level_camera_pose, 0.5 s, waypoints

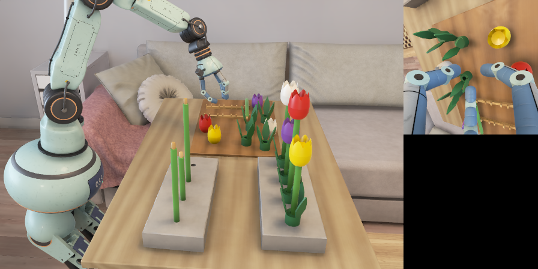R 64 493 1291, 39 89 -22, -56 42 72, 34, tips 0 -25 146, 22 12 146, -22 12 146. Base. Camera 665, -1 45 89, 100 1 0
R516623573539589478444542572034t500500500i500500500m500500500 B500500500

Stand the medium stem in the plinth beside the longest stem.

R539633615529593524451493587034
